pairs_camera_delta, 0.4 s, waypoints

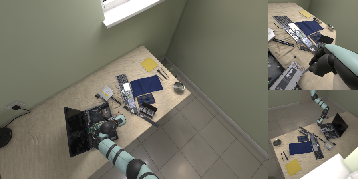R -126 248 865, -21 39 90, 79 -47 39, 0, tips 15 39 124, 21 54 126, 5 54 125, -12 43 56, -28 40 51. Base. Camera 1777, 0 -38 -93

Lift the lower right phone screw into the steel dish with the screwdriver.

position x=+1 y=+1 z=+3 rotation rx=-1.5 ry=+2.2 rz=+4.0 thumb thumb_x=+2 thumb_y=+12 thumb_z=-5 index index_x=-1 index_y=-10 index_z=-4 middle middle_x=+0 middle_y=-3 middle_z=-2 ring ring_x=+0 ring_y=+0 ring_z=+0 little little_x=+0 little_y=+0 little_z=+0 | base forward=+0 left=+0 turn_left=+0.0
